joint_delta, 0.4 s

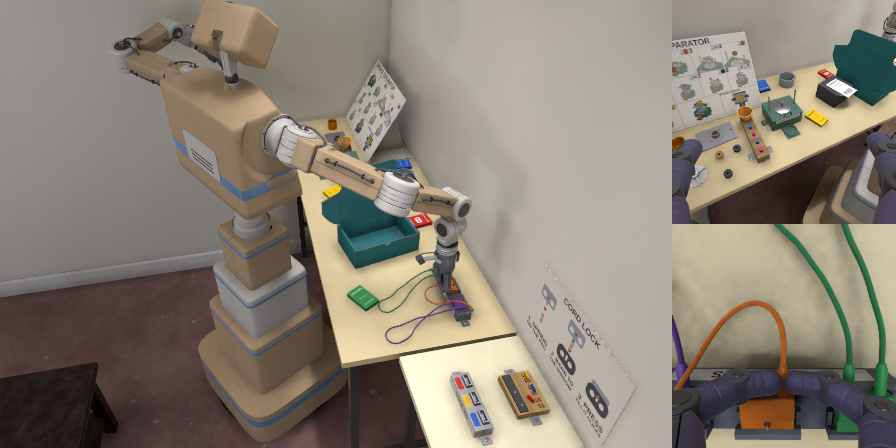R joints 64 77 -92 72 -63 3 28, 273 -601 28, -2 1 -100, 53 85 -1, 1, tips 0 -9 128, 0 8 129. L joints 77 116 -64 113 -46 58 159, 284 420 395, 47 -75 -46, -82 -57 8, 126, tips 0 75 146, 0 -74 147. Torso joints 576. Base. Camera -646 -1243 1159, 49 60 -63, 76 -65 -3

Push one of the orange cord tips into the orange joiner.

R497508502515503497507499t500517487i500473477 L500501500501500500500500 B500500500
